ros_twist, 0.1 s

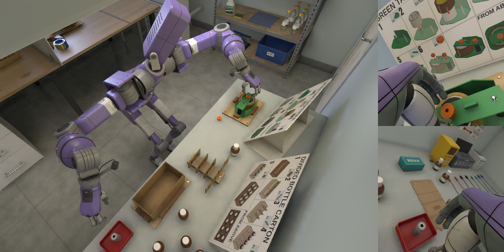R 419 -619 177, 0 -1 -100, 57 -82 0, 40, tips 15 20 125, 23 74 125, 6 74 125, -10 40 66. L 548 275 105, -1 -1 -100, -98 -21 1, 33, tips 15 -23 124, 24 -71 125, 7 -71 125, -10 -40 66. Base. Camera 794 -569 935, -38 46 -81, 80 60 -3

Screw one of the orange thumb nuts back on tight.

right_twist: {linear: {x: 0.000, y: 0.000, z: 0.000}, angular: {x: 0.00, y: 0.00, z: 0.00}}
right_gripper: {position: 0.040}
right_thumb: {thumb_x: 0.000, thumb_y: 0.000, thumb_z: 0.000}
right_index: {index_x: 0.000, index_y: 0.000, index_z: 0.000}
right_middle: {middle_x: 0.000, middle_y: 0.000, middle_z: 0.000}
right_ring: {ring_x: 0.000, ring_y: 0.000, ring_z: 0.000}
left_twist: {linear: {x: 0.000, y: 0.000, z: 0.000}, angular: {x: -0.05, y: -0.02, z: 2.07}}
left_gripper: {position: 0.033}
left_thumb: {thumb_x: 0.000, thumb_y: 0.000, thumb_z: 0.000}
left_index: {index_x: 0.000, index_y: 0.000, index_z: 0.000}
left_middle: {middle_x: 0.000, middle_y: 0.000, middle_z: 0.000}
left_ring: {ring_x: 0.000, ring_y: 0.000, ring_z: 0.000}
cmd_vel: {linear: {x: 0.000, y: 0.000}, angular: {z: 0.00}}
